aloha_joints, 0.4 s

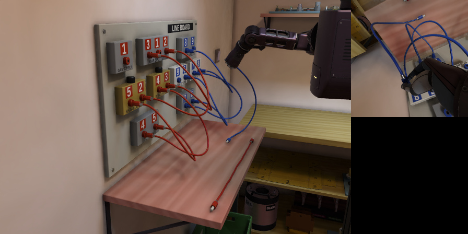R joints -49 75 55 107 49 -69 -88, 385 -597 328, 38 -89 -27, 34 40 -85, 2, tips 16 29 104, 13 50 106, 6 38 53, -9 36 47, -18 35 42. Torso joints 876. Base. Camera 298 962 547, 21 -93 -30, -98 -22 0
[-0.848, 1.301, 0.955, 1.872, 0.850, -1.197, -1.530, 0.03, 0.016, 0.029, 0.104, 0.013, 0.050, 0.106, 0.006, 0.038, 0.053, -0.009, 0.036, 0.047, -0.018, 0.035, 0.042, 0.876, 0.000, 0.000, 0.000]

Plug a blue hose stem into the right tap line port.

[-0.819, 1.732, 0.898, 1.564, 1.298, -1.296, -1.749, 0.00, 0.017, 0.055, 0.093, 0.018, 0.025, 0.092, 0.006, 0.038, 0.053, -0.009, 0.036, 0.047, -0.018, 0.035, 0.042, 0.876, 0.000, 0.000, 0.000]
